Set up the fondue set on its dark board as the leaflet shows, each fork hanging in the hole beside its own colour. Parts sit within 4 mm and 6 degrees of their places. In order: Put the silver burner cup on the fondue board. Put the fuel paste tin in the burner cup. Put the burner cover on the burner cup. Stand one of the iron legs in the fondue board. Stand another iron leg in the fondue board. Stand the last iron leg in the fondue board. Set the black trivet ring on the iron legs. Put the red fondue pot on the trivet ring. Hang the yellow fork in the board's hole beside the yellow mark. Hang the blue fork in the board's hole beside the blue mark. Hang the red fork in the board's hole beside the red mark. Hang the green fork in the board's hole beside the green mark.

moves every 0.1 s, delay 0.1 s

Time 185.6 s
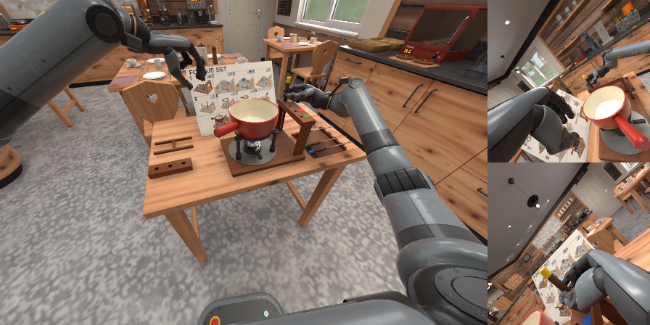C545 R542570411400507493493500600009t517531623i524557624m506557625r486543556e588579301 L463541369523594525437534430026t517475623i525432625m506432624r487460567e388545277

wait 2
R500500500t500504499i500498499m500498499
Rt499500500i500499500m500499500
Rt500499500i500501500m500501500
Rt500499500i500502500m500502500
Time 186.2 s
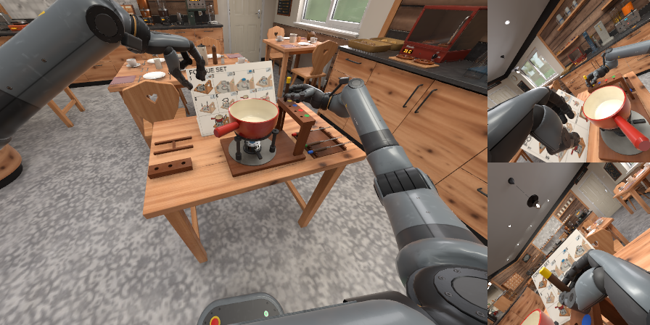C545 R542571411400507493493500600011t517530624i524558624m506557625r486543556e588579301 L463541369523594525437534430026t517475623i525432625m506432624r487460567e388545277

Rt500498500i500503500m500503500
Rt500497500i500503500m500503500
Rt500497500i500504500m500504500
Rt500499500i500505500m500506500r500498504
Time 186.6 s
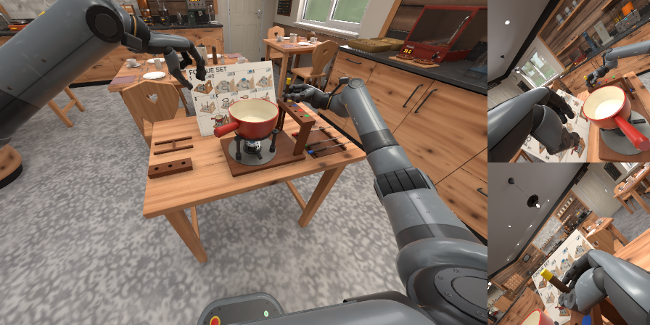C545 R542571411400507493493500600016t517527624i525561624m506560625r486543556e588579301 L463541369523594525437534430026t517475623i525432625m506432624r487460567e388545277

Rt500501500r500497506
Rt500502500m500503500r500498508
hold
Rr500500505
